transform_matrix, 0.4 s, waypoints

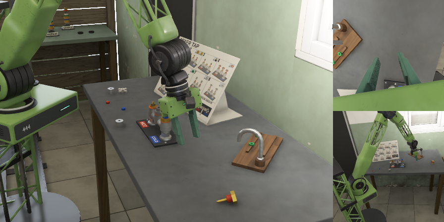R 802 -44 83, 26 0 -97, -45 -89 -12, 45. Base. Camera 1212 -977 616, -42 81 -40, 89 46 0
matrix: 0.857 -0.446 0.259 0.802 -0.463 -0.887 0.002 -0.044 0.228 -0.121 -0.966 0.083; gripper: 0.045
base: 0.000 0.000 0.000

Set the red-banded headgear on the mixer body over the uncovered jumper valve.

matrix: 0.927 -0.036 0.372 0.870 -0.071 -0.994 0.083 -0.099 0.367 -0.103 -0.924 0.066
